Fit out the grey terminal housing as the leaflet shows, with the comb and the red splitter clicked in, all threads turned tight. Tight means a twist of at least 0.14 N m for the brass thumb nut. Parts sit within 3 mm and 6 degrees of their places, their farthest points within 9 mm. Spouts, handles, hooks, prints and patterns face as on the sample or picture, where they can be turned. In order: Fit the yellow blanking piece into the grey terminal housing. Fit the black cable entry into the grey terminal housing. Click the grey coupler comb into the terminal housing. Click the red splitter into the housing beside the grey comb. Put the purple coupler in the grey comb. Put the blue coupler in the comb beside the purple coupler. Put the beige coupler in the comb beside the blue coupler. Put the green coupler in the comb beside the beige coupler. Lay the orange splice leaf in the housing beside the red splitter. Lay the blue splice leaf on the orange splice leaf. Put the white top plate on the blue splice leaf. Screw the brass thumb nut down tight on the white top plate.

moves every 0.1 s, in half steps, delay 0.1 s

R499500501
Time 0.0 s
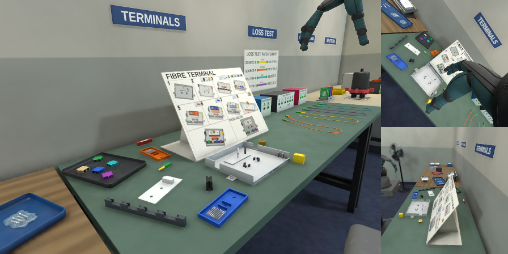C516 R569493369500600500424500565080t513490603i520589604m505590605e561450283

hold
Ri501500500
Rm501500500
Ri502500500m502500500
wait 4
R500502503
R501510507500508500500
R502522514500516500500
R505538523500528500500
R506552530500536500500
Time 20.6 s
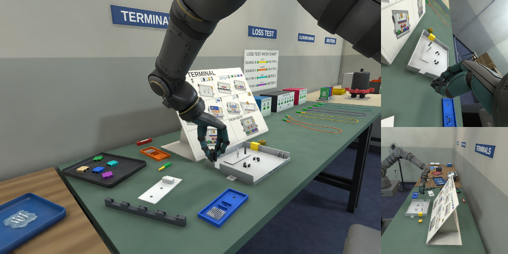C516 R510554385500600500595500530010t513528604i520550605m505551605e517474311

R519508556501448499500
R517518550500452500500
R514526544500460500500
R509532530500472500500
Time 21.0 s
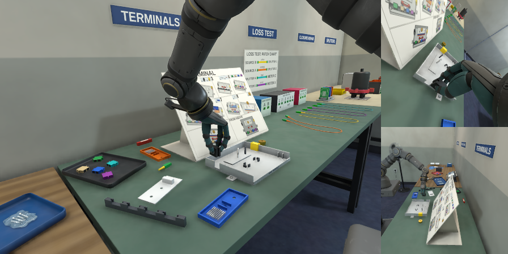C516 R513555393500600500583500555010t513528604i520550605m505551605e519473312

R505534517
R504524507
R501514501
hold
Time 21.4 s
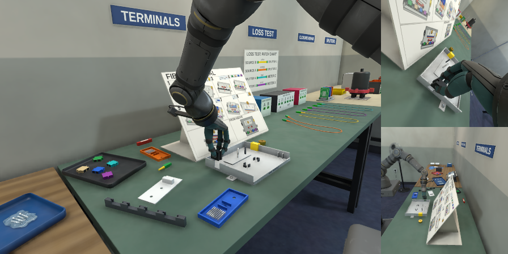C516 R514560397501600500576500565010t513528604i520550605m505551605e519474314

hold
hold
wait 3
R501500501501498499500
R501502501503498497500
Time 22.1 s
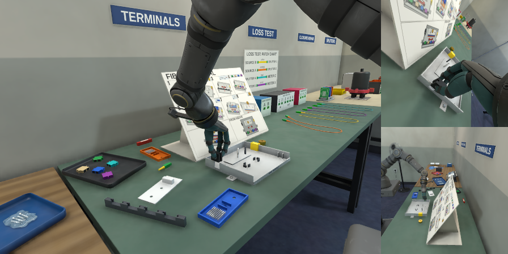C516 R514561397500600500576500565010t513528604i520550605m505551605e519474314

R501504501
R500506500
R500508500
R500508500
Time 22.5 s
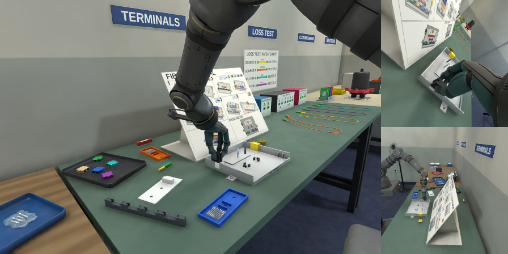C516 R515562397502600501575498566010t513528604i520550605m505551605e518475314

R500510500
R500510500
R501512501
R500514500
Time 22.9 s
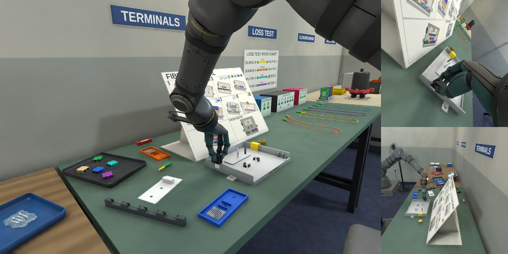C516 R515563397502600501575498566010t513528604i520550605m505551605e518475314

R500514500
R500516500
R500518500499498499500
hold
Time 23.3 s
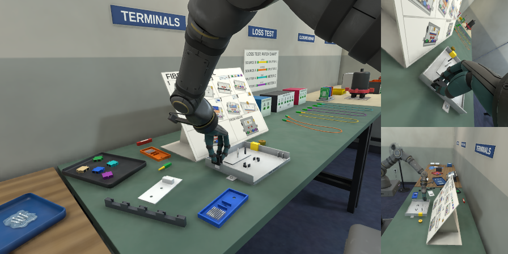C516 R515564397502600502576498565010t512528604i520550605m505550605e517476314

hold
R499506501500500500500
hold
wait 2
R500510500t503521492i498489496m500489495
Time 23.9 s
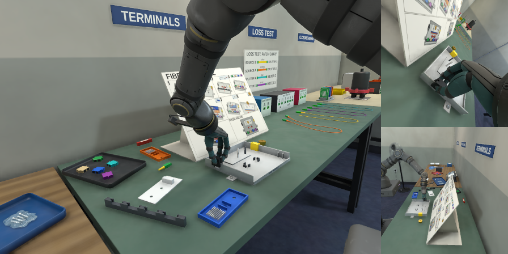C516 R515565397502600501575497566010t512528604i520550605m505550605e517477315

R500514500t503524490i497488495m500488494
R500516500i497487495
R499518501
R499518501
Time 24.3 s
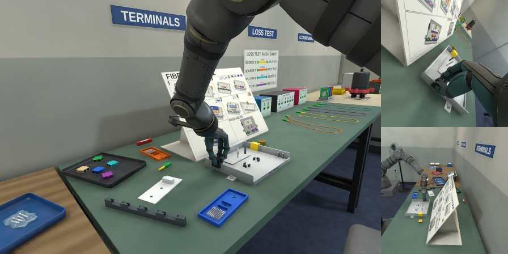C516 R515566397502600502575497566009t512528604i519550605m506550605e517477315

R500520500
R500520500
R500518500
hold
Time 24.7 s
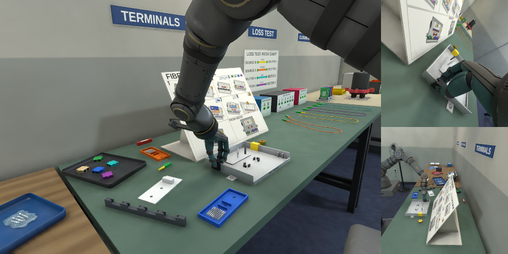C516 R515568397502600502575497566009t512528604i519550605m506550605e516478315

R499514501
Rt504524489
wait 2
R500506500t502513496i499494498m499494498
R500500500t500500501i500500501m500500501
R500498500t500499500i500501500m500501500
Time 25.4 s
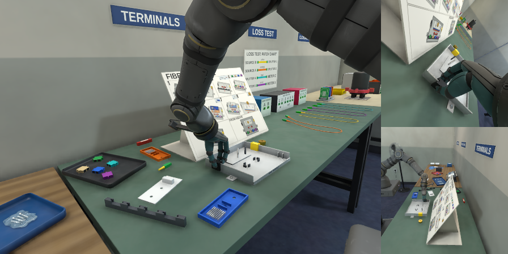C516 R515568397502600502575497566009t512528604i519550605m506550605e516478315

Rt500499500i500502500m500502500
Rt500499499i500502499m500502499
Rt500498500i500503500m500503500
Rt500495500i500506500m500506500
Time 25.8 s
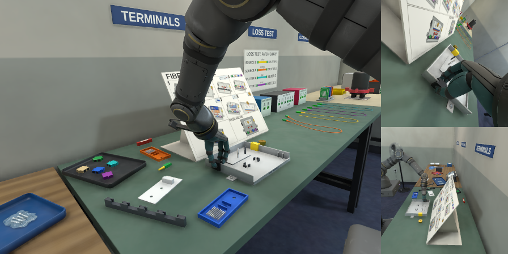C516 R515568397502600501575498566014t512525604i519552605m506553605e516478315

Rm500505500
Ri501503500
R499496501t501499500i501501500m499501500
R500480500
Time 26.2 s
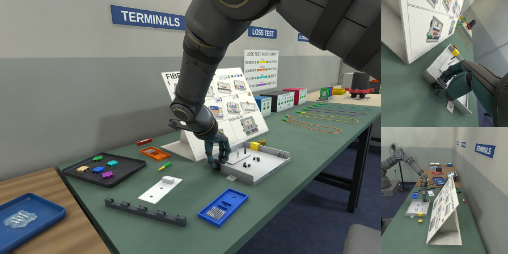C516 R515568397502600501575498566024t512521604i520557605m506558605e516478315

R499458499t501501500i500499500m499499500
R489434488500496500500t501506500i500498500m500498500
R474422472500492500500t500501500i500499500m500499500
R449434446500484500500t500507498i500497499m500497499e521450453
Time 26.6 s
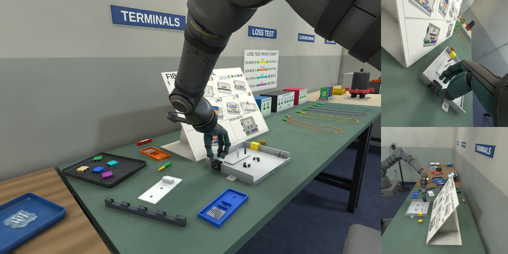C516 R514562396502600501575498566020t513523604i520556605m505557605e517475314

R428454425499478501500t499498500i500501500m500500501
R411476408499474501500i500501500
R404490401499472501500m500501501
R403496396499472501500t500498501
